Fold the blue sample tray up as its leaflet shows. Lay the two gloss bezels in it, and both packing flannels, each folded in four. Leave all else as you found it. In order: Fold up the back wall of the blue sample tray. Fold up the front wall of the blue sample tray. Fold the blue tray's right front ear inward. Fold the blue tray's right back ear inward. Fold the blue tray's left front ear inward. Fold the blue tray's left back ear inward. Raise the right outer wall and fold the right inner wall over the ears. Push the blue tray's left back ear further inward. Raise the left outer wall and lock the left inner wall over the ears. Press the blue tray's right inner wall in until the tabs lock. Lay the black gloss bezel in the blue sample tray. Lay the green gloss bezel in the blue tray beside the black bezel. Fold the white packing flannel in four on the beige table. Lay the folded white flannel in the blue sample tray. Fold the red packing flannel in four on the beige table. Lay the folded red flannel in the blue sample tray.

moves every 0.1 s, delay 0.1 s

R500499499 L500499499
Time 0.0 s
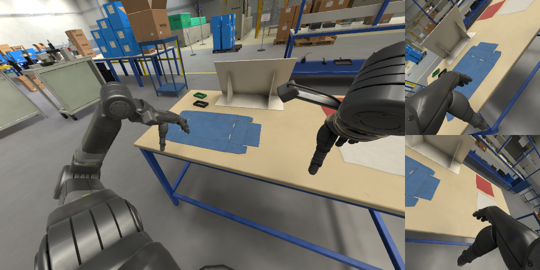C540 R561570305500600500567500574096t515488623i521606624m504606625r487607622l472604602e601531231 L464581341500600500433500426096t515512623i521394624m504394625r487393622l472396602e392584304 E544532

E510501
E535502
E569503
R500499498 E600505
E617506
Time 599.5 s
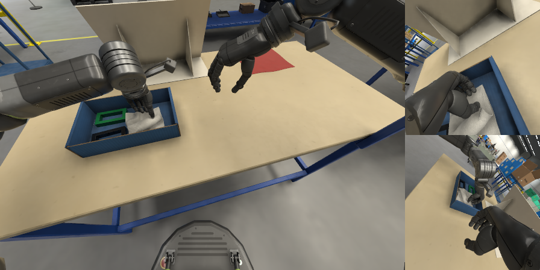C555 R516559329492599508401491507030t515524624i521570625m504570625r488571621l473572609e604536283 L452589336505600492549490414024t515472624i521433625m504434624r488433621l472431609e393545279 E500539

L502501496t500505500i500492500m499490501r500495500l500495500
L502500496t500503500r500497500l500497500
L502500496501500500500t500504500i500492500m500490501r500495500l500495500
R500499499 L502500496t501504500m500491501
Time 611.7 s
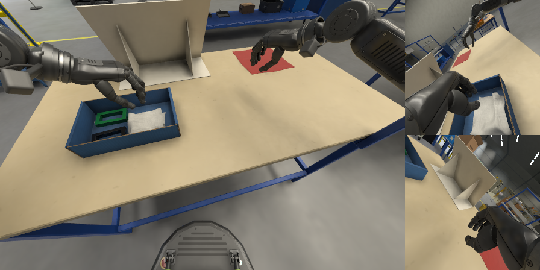C555 R550564370485594531431468565018t515532624i521565625m504565625r488565621l473568609e614543276 L453565321523597509421524444016t515468625i521438626m504438625r488438622l472435609e371550251 E500539

R516509532504514504500t500498501m500499500r500499500l500498500e491502509
R515510532504514504500t500503500i500498500
R514512532504514504500t500499500i500499500m500498500r500498500l500498500
R513513533504515504500t500503499i500499500m500499500
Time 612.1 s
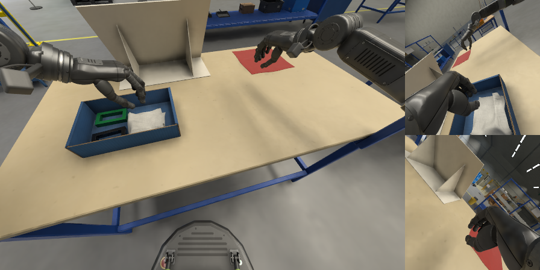C555 R556568384486592538447461575016t515533624i521563625m504564625r488564621l473566609e611544279 L453565321523597509421524444016t515468625i521438626m504438625r488438622l472435609e371549251 E500539

R512513533504515504500t500498500m500499500
R511515533504515504500
R510516532504515504500
R508519531504515504500e476508517
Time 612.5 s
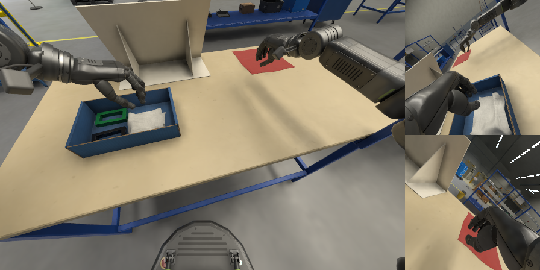C555 R560574397489589544464455582015t515532624i521562625m504562625r488563621l473565609e605547284 L453565321523597509421524444016t515468625i521438626m504438625r488438622l472435609e371549251 E500539

R507521530504515504500e473509518
R505523529504515504500
R503523524504513504500
R501521517503511503500
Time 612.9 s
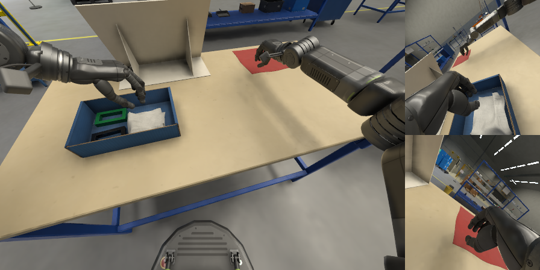C555 R563582409493586550484450585015t515532624i521562625m504562625r488563621l473565609e596550290 L453565321523597509421524444016t515468625i521438626m504438625r488438622l472435609e371549251 E500539

R501514509502507502500
hold
hold
hold
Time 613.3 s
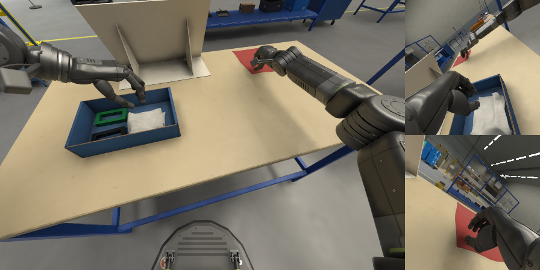C555 R564588414496585552494447585015t515532624i521562625m504562625r488563621l473565609e589555293 L453565321523597509421524444016t515468625i521438626m504438625r488438622l472435609e371549251 E500539

R500499499
hold
hold
hold
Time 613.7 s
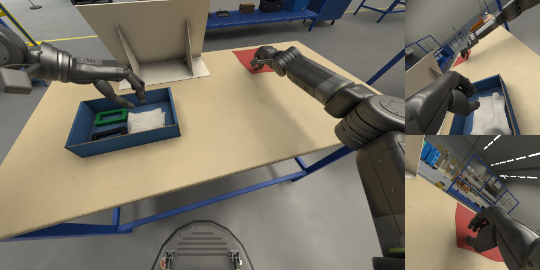C555 R564588415496585553494447585015t515532624i521562625m504562625r488563621l473565609e589555293 L453565321523597509421524444016t515468625i521438626m504438625r488438622l472435609e371549251 E500539

hold
hold
R500498498
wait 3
R500499498
hold
R500500499
R500501499
R500501499
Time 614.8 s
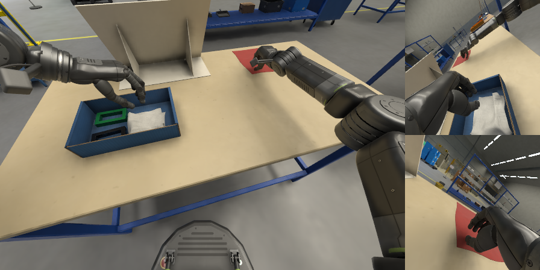C555 R563588415496585553494447585015t515532624i521562625m504562625r488563621l473565609e589555293 L453565321523597509421524444016t515468625i521438626m504438625r488438622l472435609e371549251 E500539

R500501499
R500500500
R500501500
R500501498
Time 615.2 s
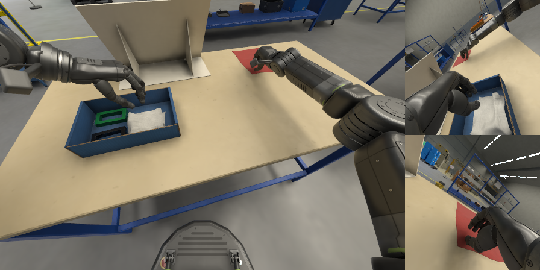C555 R563589415496585553494447585015t515532624i521562625m504562625r488563621l473565609e588555293 L453565321523597509421524444016t515468625i521438626m504438625r488438622l472435609e371549251 E500539

R500501491500501500500
R499502483499501500500t500499501
R498503477
R498505473498500500500t499497501
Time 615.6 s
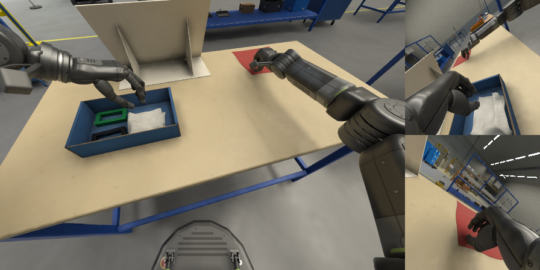C555 R563590412497585552494448585013t515534624i521562625m504562625r488563621l473565609e591556292 L453565321524597509421524444016t515468625i521438626m504438625r488438622l472435609e371549251 E500539

R497507472498499500500t499495501
R496509472497499500500t499492502
R494510472t500490502
R494511472497500500500t500487503
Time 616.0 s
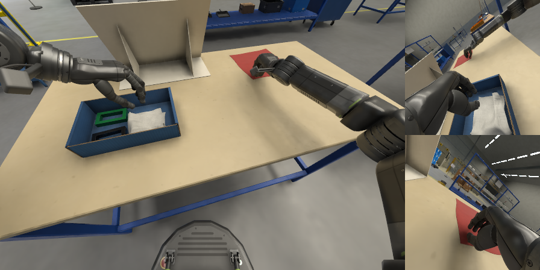C555 R562591402496586551494449586007t515540622i521562625m504562625r488563621l473565609e601558287 L453565321524597509421524444016t515468625i521438626m504438625r488438622l472435609e371549251 E500539

R493512472497499500500t500484504
R493512472496499500500t500481505
R492514472t500478505
R491514472496499500500t500474506
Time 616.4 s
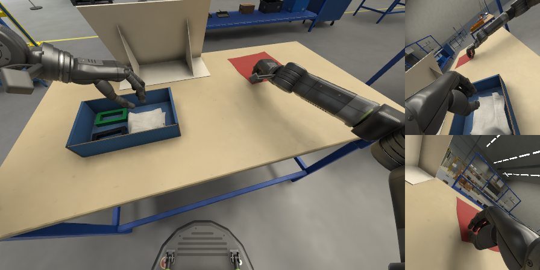C555 R559592392496587549493451587003t515544620i521562625m504562625r488563621l473565609e607560282 L453565322524597509421524444016t515468625i521438626m504438625r488438622l472435609e371549252 E500539

R490515471496499499500t500471506
R489515471495499499500t500467507
R488517470t500464506
R487517471495499500500t501461506
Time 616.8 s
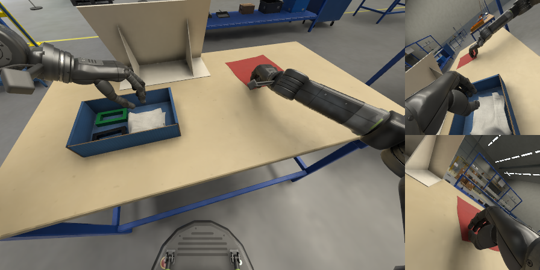C555 R555592382496588547492452588002t515545620i521562625m504562625r488563621l473565609e612561279 L453565322524597509421524444016t515468625i521438626m504438625r488438622l472435609e371549252 E500539

R486518470495499500500t501458506
R485518470t501456506
R485519470494499499500t502455505
R485519471t502453505
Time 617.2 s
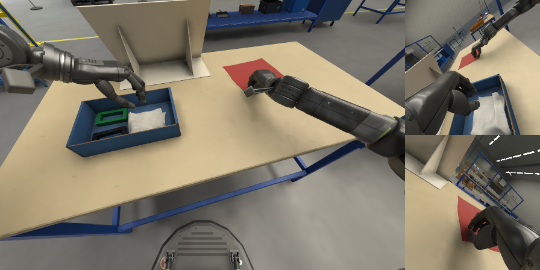C555 R551592372495589546492454588003t515545620i521562625m504562625r488563621l473565609e615562276 L453565322524597509421524444016t515468625i521438626m504438625r488438622l472435609e371549252 E500539

R490519480t503452505
Rt504453505
R498520495t505453505
Rt505453505
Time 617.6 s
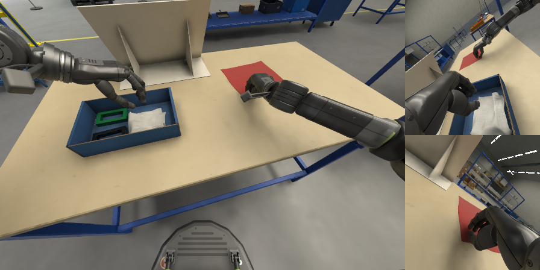C555 R548592366496589545491455589004t515543620i521562625m504562625r488563621l473565609e615562275 L453565322524597509421524444016t515468625i521438626m504438625r488438622l472435609e371549252 E500539

Rt506453505
R498518497
R499516497t506453504
R498513497t507453504
R499511497
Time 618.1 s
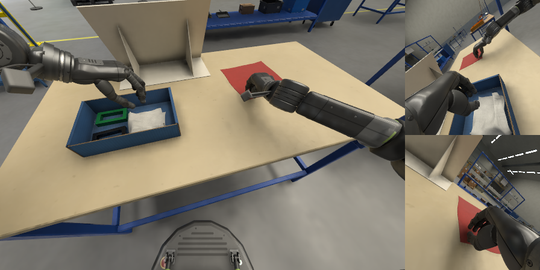C555 R548591366495589544491455589008t517540621i521562625m504562625r488563621l473565609e615562275 L453565322524597509421524444016t515468625i521438626m504438625r488438622l472435609e371549252 E500539

R499512497t505458503
Rt503461502
Rt501464502
Rt500465502
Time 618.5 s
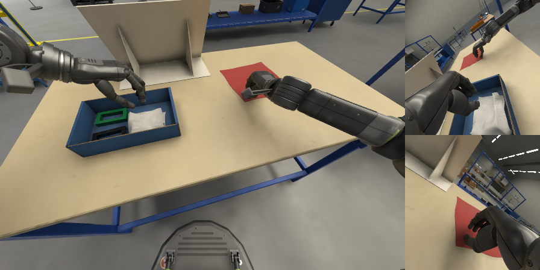C555 R547590366495590544491456589016t520531623i521562625m504562625r488563621l473565609e616561275 L453565322524597509421524444016t515468625i521438626m504438625r488438622l472435609e371549252 E500539

Rt498467502
Rt497468502
Rt496469502
Rt496470502
R501516498t496470502
Rt495471502
hold
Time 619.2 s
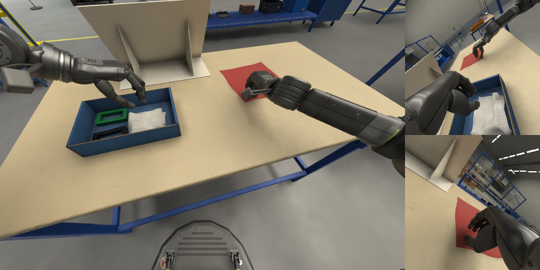C555 R547590366495590543491456590016t518531623i521562625m504562625r488563621l473565609e615561275 L453565322524597509421524444016t515468625i521438626m504438625r488438622l472435609e371549252 E500539

Rt495472503
Rt494473503
Rt494474502
R503516499t494474502
R503513499
R504511499t494474502
hold
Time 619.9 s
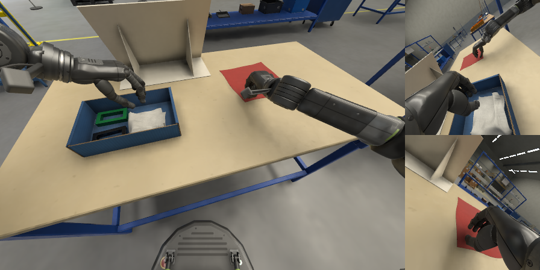C555 R547590366495590543491457590015t516532624i521562625m504562625r488563621l473565609e615561275 L453565322524597509421524444016t515468625i521438626m504438625r488438622l472435609e371549252 E500539

hold
Rt493475501
R503512499
Rt494477501
hold
R503511499t495478502
R503509499t495479502
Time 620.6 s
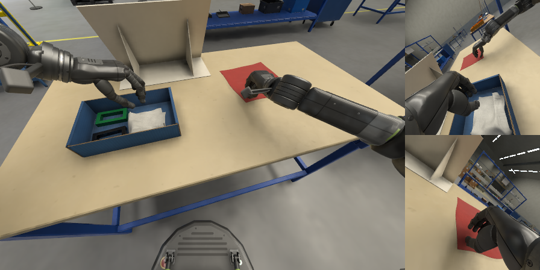C555 R547589366495590543491457590017t515530624i521562625m504562625r488563621l473565609e615561275 L453565322524597509421524444016t515468625i521438626m504438625r488438622l472435609e371549252 E500539

R500508494
R496509487498500499500t496481501
R491509479497500499500e501499499
R487509474t500483501
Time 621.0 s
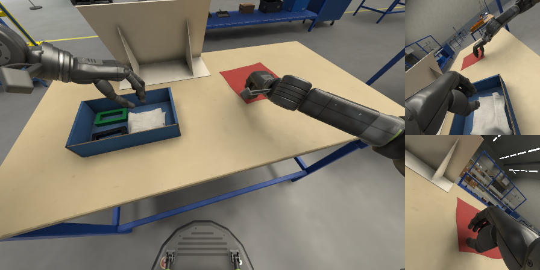C555 R546589363496591542491458590018t510529624i521562625m504562625r488563621l473565609e615561275 L453565322524597509421524444016t515468625i521438626m504438625r488438622l472435609e371549252 E500539

R485508473497499500500t502483502
R483508473497499500500t504485502
R483508473496499500500t505486502
R482508473496499500500t507487502
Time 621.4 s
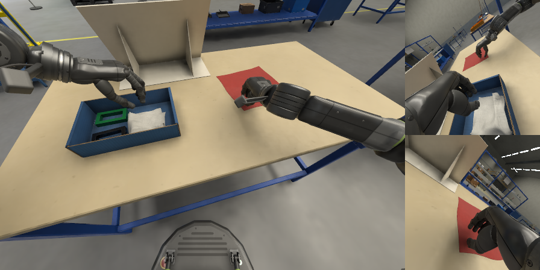C555 R540589353496591540490460591019t509528624i521562625m504562625r488563621l473565609e616560275 L453565322523597509421524444016t515468625i521438626m504438625r488438622l472435609e371549252 E500539

R482508473t508487503
R481508473497499500500t507488503e494502506
R481508473497499500500t507488502e493501507
R481508474496499500500t506488502
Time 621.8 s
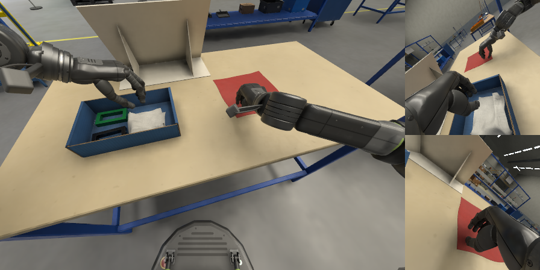C555 R534589343496593538490462592017t514530625i521562625m504562625r488563621l473565609e614561276 L453565322523597509421524444016t515468625i521438626m504438625r488438622l472435609e371549252 E500539

R481507475
R480507474497499499500
R479507474497499499500
R479507475497499499500t501488502
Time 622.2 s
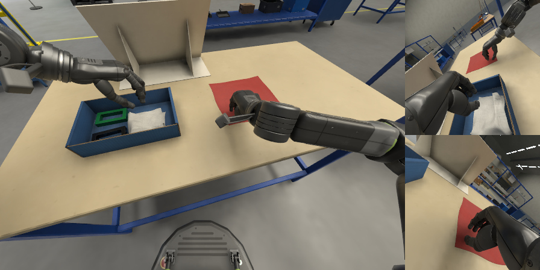C555 R527589334496593535489464593016t517531625i521562625m504562625r488563621l473565609e611560279 L453565322523597509421524444016t515468625i521438626m504438625r488438622l472435609e371549252 E500539

R479507475497499499500
R480506475497499499500t500488502e482502513
R482506478497499499500e483501512
R486506483497499500500t500487502e486501509
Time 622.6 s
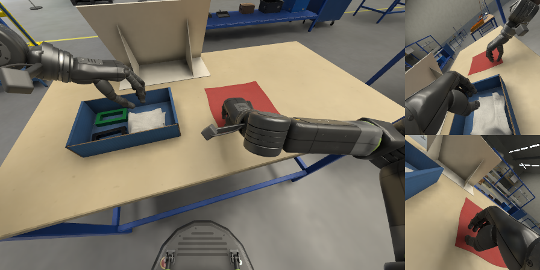C555 R519590325496594533488467594016t516531625i521562625m504562625r488563621l473565609e604561284 L453565322523597509421524444016t515468625i521438626m504438625r488438622l472435609e371549252 E500539

R492506489
hold
R499506497
hold
